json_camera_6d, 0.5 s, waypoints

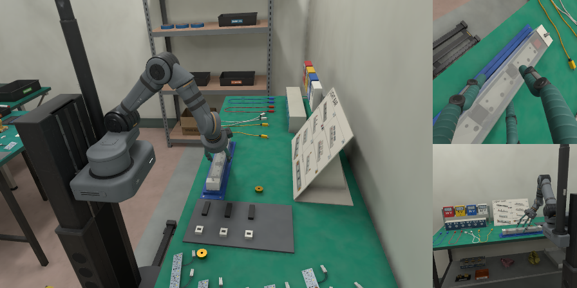R 18 48 1277, 15 40 90, 9 -91 40, 73. Base. Camera 734, -7 -87 -50
{"arm": {"position": [0.018, 0.048, 1.277], "rotation": [-0.985, -0.021, 0.170, 0.088, -0.914, 0.395], "gripper": 0.073}, "base": [0.000, 0.000, 0.000]}

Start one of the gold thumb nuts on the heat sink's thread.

{"arm": {"position": [0.013, 0.021, 1.247], "rotation": [-0.986, -0.008, 0.169, 0.078, -0.906, 0.415], "gripper": 0.073}, "base": [0.000, 0.000, 0.000]}
